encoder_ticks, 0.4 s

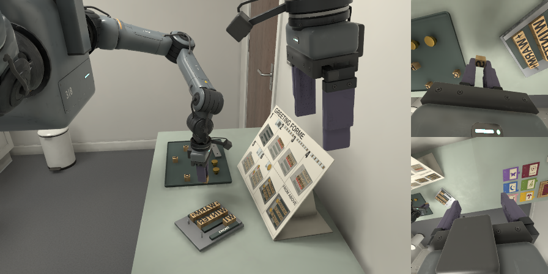R joints -26 141 33 97 -70 37 135, 512 -358 532, 15 -1 -99, -1 -100 1, 94. L joints 73 37 -108 106 -69 -24 -40, 378 191 86, 3 8 -100, -32 -94 -8, 21. Torso joints 700. Base. Camera 348 -714 697, 4 89 -45, 100 -6 -2
1752,3658,2420,3157,1253,2472,3578,94,2876,2465,814,3258,1258,1773,1592,21,700,0,0,2048

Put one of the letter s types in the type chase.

1752,3657,2420,3157,1253,2473,3578,94,2925,2210,774,3085,1229,1900,2067,12,699,0,0,2048
